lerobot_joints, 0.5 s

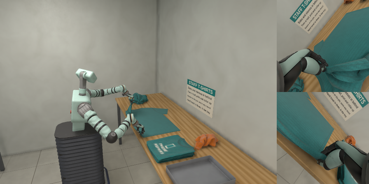R joints 41 51 -34 109 61 -92 76, 534 -226 48, -2 0 -100, 100 1 -2, 1, tips 14 34 103, 18 47 105, 3 48 104. L joints 54 61 -29 102 83 -92 62, 579 275 169, 0 0 -100, -99 12 0, 0, tips 12 -45 100, 19 -46 105, 4 -40 103. Torso joints 225. Base. Camera 84 -1703 960, 27 91 -31, 96 -29 -1
{"right_j1.pos": 40.6, "right_j2.pos": 50.6, "right_j3.pos": -34.4, "right_j4.pos": 109.2, "right_j5.pos": 61.1, "right_j6.pos": -91.9, "right_j7.pos": 76.4, "right_grip.pos": 1, "right_thumb_x.pos": 13.6, "right_thumb_y.pos": 33.9, "right_thumb_z.pos": 102.9, "right_index_x.pos": 18.2, "right_index_y.pos": 47.3, "right_index_z.pos": 104.6, "right_middle_x.pos": 3.1, "right_middle_y.pos": 47.9, "right_middle_z.pos": 104.0, "left_j1.pos": 53.5, "left_j2.pos": 60.9, "left_j3.pos": -29.0, "left_j4.pos": 101.9, "left_j5.pos": 82.6, "left_j6.pos": -92.5, "left_j7.pos": 61.6, "left_grip.pos": 0, "left_thumb_x.pos": 11.5, "left_thumb_y.pos": -45.1, "left_thumb_z.pos": 100.0, "left_index_x.pos": 18.9, "left_index_y.pos": -45.9, "left_index_z.pos": 105.1, "left_middle_x.pos": 3.7, "left_middle_y.pos": -39.6, "left_middle_z.pos": 102.5, "t1.pos": 225.3, "forward.pos": 0.0, "left.pos": 0.0, "turn_left.pos": 0.0}

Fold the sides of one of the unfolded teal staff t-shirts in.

{"right_j1.pos": 51.5, "right_j2.pos": 47.3, "right_j3.pos": -35.4, "right_j4.pos": 94.6, "right_j5.pos": 75.2, "right_j6.pos": -98.2, "right_j7.pos": 71.2, "right_grip.pos": 0, "right_thumb_x.pos": 14.4, "right_thumb_y.pos": 48.5, "right_thumb_z.pos": 96.6, "right_index_x.pos": 17.1, "right_index_y.pos": 36.9, "right_index_z.pos": 100.5, "right_middle_x.pos": 3.4, "right_middle_y.pos": 43.3, "right_middle_z.pos": 102.0, "left_j1.pos": 57.3, "left_j2.pos": 54.7, "left_j3.pos": -31.0, "left_j4.pos": 89.9, "left_j5.pos": 77.6, "left_j6.pos": -88.9, "left_j7.pos": 55.9, "left_grip.pos": 0, "left_thumb_x.pos": 17.0, "left_thumb_y.pos": -65.9, "left_thumb_z.pos": 85.4, "left_index_x.pos": 16.2, "left_index_y.pos": -23.6, "left_index_z.pos": 92.6, "left_middle_x.pos": 4.2, "left_middle_y.pos": -33.9, "left_middle_z.pos": 99.3, "t1.pos": 225.3, "forward.pos": 0.1, "left.pos": 0.1, "turn_left.pos": 0.0}
